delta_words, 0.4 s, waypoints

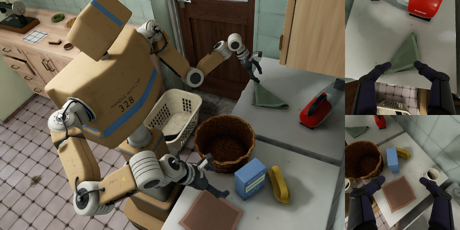R 1 808 419, 57 79 23, 37 0 -93, 78, tips 0 -48 146, 0 47 147. L 274 987 1079, 49 85 -18, -37 1 -93, 50, tips 0 34 146, 0 -33 147. Camera 1139, -14 74 66, 98 18 0

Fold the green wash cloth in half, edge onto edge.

R right 0 close 1t500500500i500500500 L left 7 up 26 near 40 ccw 25 tipright 6 close 1t500500500i500500500
